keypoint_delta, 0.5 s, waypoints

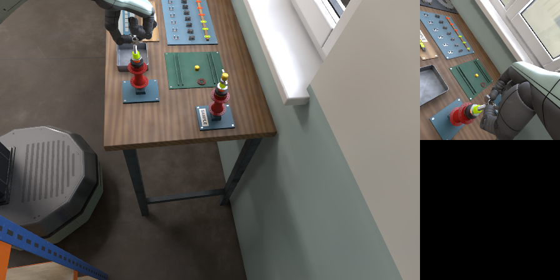R -131 493 585, 6 99 -13, 87 1 50, 4, tips 23 39 128, 24 71 130, 8 54 76, -14 52 67. Base. Camera 1467, 11 85 52, 99 -13 0

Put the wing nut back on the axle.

R499504499504500504496500499t500502499i500497499m500500503r500499503 B500500500
